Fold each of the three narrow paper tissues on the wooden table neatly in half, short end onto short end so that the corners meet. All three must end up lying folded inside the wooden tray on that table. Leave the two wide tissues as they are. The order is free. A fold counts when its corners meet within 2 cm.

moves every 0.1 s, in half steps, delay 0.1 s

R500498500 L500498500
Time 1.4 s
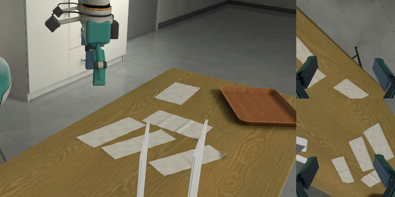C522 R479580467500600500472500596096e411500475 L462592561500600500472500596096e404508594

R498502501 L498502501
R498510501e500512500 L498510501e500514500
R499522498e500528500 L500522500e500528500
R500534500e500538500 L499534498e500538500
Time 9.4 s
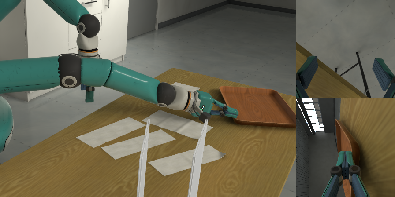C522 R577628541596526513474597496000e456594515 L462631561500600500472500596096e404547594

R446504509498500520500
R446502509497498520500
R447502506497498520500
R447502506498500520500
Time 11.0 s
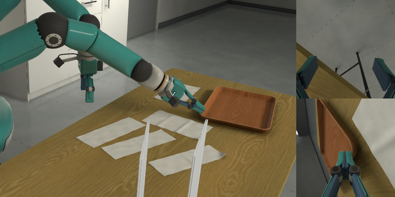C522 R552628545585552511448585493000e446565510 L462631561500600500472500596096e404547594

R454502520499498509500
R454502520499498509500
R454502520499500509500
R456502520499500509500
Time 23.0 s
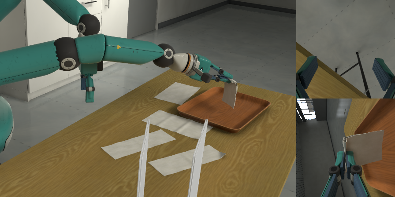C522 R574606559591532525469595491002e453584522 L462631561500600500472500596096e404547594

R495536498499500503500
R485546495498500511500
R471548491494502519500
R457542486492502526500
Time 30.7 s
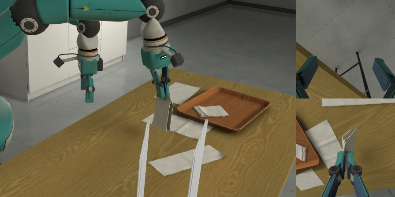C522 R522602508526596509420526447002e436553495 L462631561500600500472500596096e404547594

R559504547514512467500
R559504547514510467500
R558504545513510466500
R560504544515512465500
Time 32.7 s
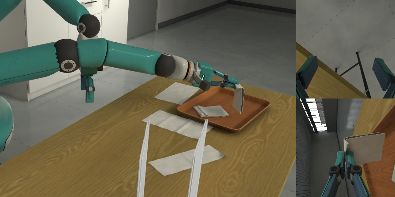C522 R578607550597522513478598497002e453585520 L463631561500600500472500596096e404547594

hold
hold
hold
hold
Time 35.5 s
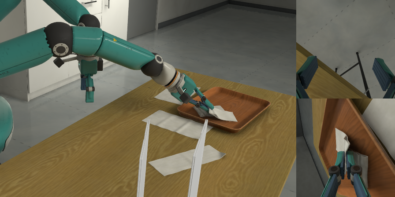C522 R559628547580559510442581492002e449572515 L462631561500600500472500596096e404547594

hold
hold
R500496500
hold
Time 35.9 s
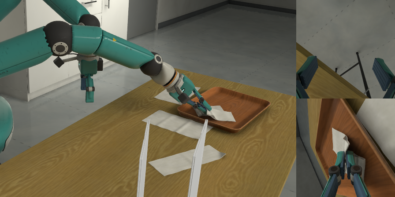C522 R558628547579561510440580492002e449572514 L462631561500600500472500596096e404547594

R500496500500500500514
hold
hold
hold
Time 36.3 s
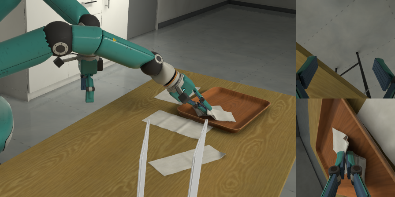C522 R558628547579561510440580492005e449572515 L462631561500600500472500596096e404547594

hold
hold
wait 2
R486480496
R474464492
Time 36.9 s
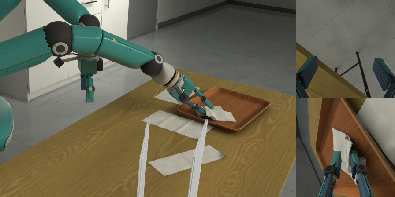C522 R558628547579561510440580492016e449572515 L462631561500600500472500596096e404547594

R466454482496500501500
R465458466490498508503
R473472448482496515500
R482488436477496519504
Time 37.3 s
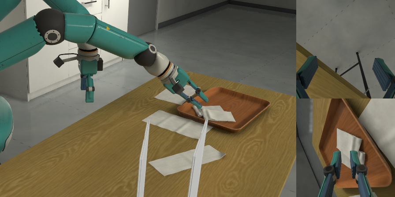C522 R551619542577564508437577487019e443561509 L462631561500600500472500596096e404547594

R484498431476496521500
R484498429474496522500
R485496427474494522500
R487496426474494522504
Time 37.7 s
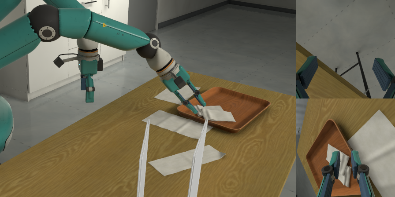C522 R548619528567575498428564474021e443560506 L462631561500600500472500596096e404547594

R485496427474496522500
R485496427474496522500
R485496427473496520500
R485498427473496520504
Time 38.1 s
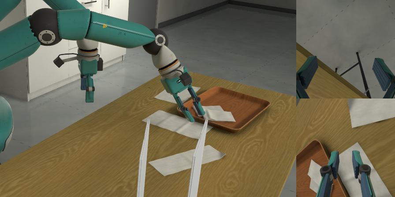C522 R545619512553583485420544460025e444562503 L462631561500600500472500596096e404547594

R485496427474496522500
R485496427474496522500
R487496426473496520500
R486496431473494520503
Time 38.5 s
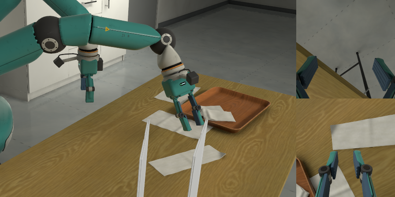C522 R541619496540587470416521450029e447567502 L462631561500600500472500596096e404547594

R488494441477496519500
R490496453484498514500
R493498475
R497496492496500501500
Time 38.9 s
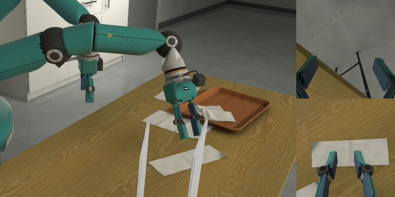C522 R539618482529585457416501445032e450573502 L462631561500600500472500596096e404547594

hold
hold
R500524500
R500548500
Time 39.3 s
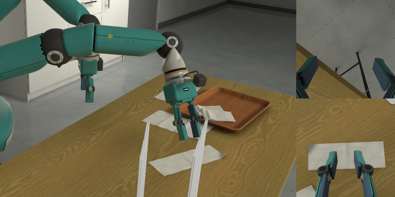C522 R539619482529585455416500445032e450574501 L462631561500600500472500596096e404547594

R500554500
R500546500
R498532501
R496518499503500501500
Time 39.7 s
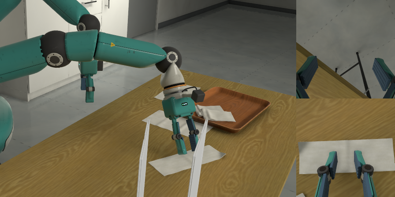C522 R539630481529585455416499445032e451575500 L462631561500600500472500596096e404547594

R481506500513500508500
R465504502525500517500
R456504501530500519500
R455506503531500521500
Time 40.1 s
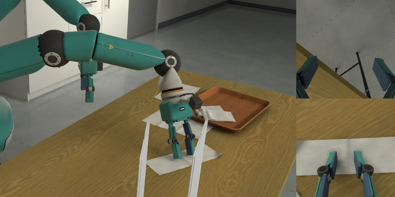C522 R534632482522591466416500445032e449572496 L462631561500600500472500596096e404547594

R455506503531500523500
R456504503531500523500
R455504503531500523500
R457504505531500521490
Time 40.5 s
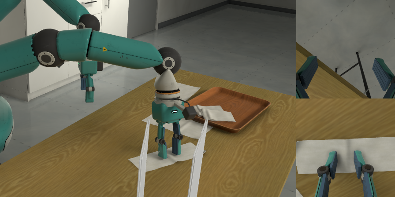C522 R526632482510598485416500446032e448572492 L462631561500600500472500596096e404547594

R473504501519498512500
R490502501506498506490
R496502501501500502490
R498502501500500500490
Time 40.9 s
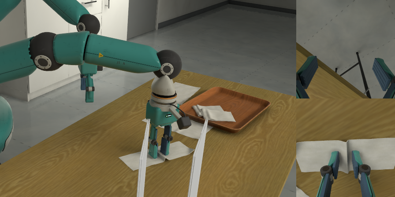C522 R520633483500600499416500445022e448573488 L462631561500600500472500596096e404547594

R498502501501500502491
R500502500501500502493
R500502500500500500495
R498500501
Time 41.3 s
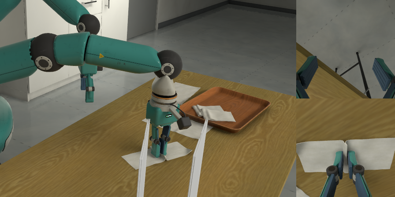C522 R520633483500600500416500445002e448573488 L462631561500600500472500596096e404547594

R498498501
R500496500
R500494500
R498492501
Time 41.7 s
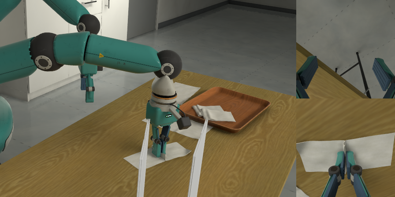C522 R520633483500600499416500445002e448573488 L462631561500600500472500596096e404547594

hold
hold
hold
R500500500
R500504500500500500510
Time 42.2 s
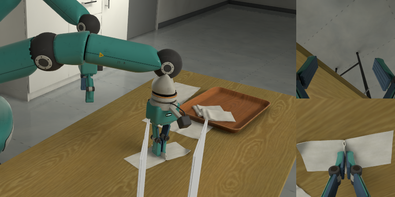C522 R520632483500600499416500445002e448573488 L462631561500600500472500596096e404547594

R499504498
R497502499500500500522
hold
R500500500500500500528
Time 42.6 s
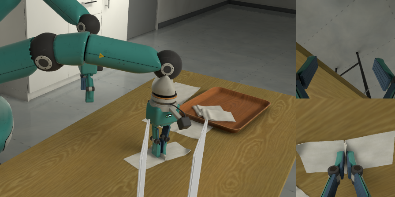C522 R520633483500600499416500445013e448573488 L462631561500600500472500596096e404547594

R500502500
hold
hold
R500500500
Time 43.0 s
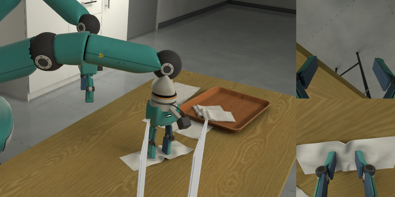C522 R520633483500600499416500445036e448573488 L462631561500600500472500596096e404547594

R500496500
R498492501500500500497
R498476501
R500462500
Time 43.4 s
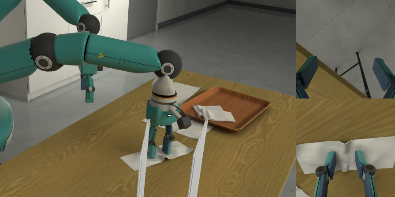C522 R520632483500600499416500445036e448573488 L462631561500600500472500596096e404547594

R500472500
hold
hold
hold
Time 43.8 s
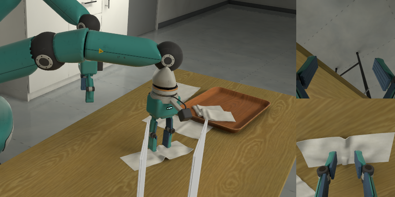C522 R520628483500600499416500445033e448573489 L462631561500600500472500596096e404547594

hold
R498510501501494502497
R497522503503488501500
R499524503
R500516500499498498490
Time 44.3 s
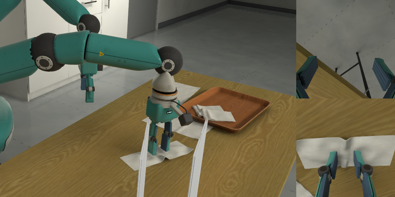C522 R520631484499600500419500441030e448573489 L462631561500600500472500596096e404547594

R497508499
R497502499500500500490
R500502500500500500490
R500500500500500500492
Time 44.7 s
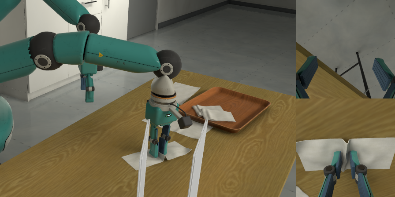C522 R520633483500600500419500441013e448573488 L462631561500600500472500596096e404547594

R500500500500500500495
R500502500
R500500500
R500498500
hold
R500496500
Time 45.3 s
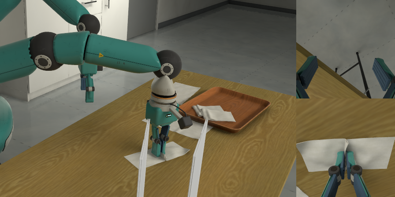C522 R520633484500600500419500441002e448573488 L462631561500600500472500596096e404547594

R500494500
R498492501
hold
hold
R499496498
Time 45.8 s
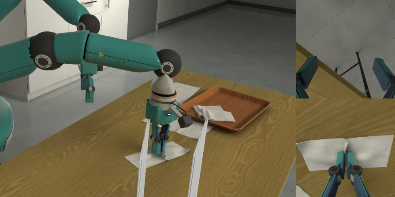C522 R520632484500600500419500441002e448572488 L462631561500600500472500596096e404547594

hold
R497494499
R492474501
R484448502
R476422504
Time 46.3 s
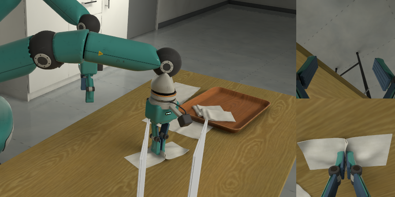C522 R519628484500600500419500441002e446569488 L463631561500600500472500596096e404547594

R472408504
R472404506
R476408511502500499500
R497430527506504492500
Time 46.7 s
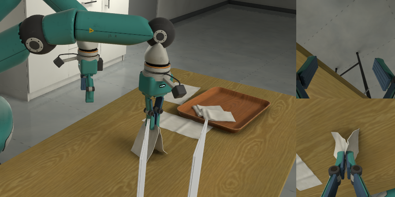C522 R513609485501600500419501441002e441561489 L462631561500600500472500596096e404547594

R521458541509508482500
R542482553510510473500
R554496564513512470500
R560502568514512467500
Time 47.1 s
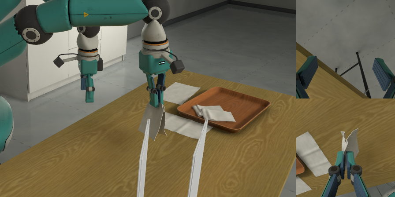C522 R518601493513599505417514445002e439557491 L462631561500600500472500596096e404547594

R562504567513512466500
R559502566513512466500
R559502566514512467500
R562504567514512467500
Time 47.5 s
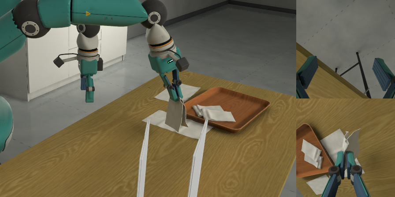C522 R531602508538592512419539455002e438555494 L462631561500600500472500596096e404547594

R562504567513512466500
R560502568515512465500
R559502566515512465500
R561504565513512466500
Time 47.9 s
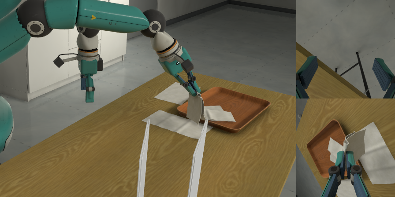C522 R545603522560578516428562468002e439556499 L462631561500600500472500596096e404547594

R561502565513512466500
R560500568513512466500
R559502566513514466500
R560502568514512467500
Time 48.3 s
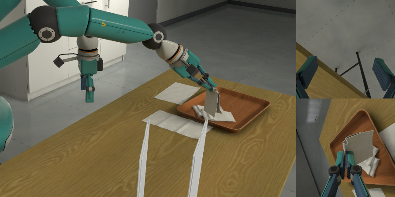C522 R558604537579559516444580481002e444562507 L462631561500600500472500596096e404547594

R559502566514510467500
R550500557511510471500
R539500544509508478500
R523496524506504487500
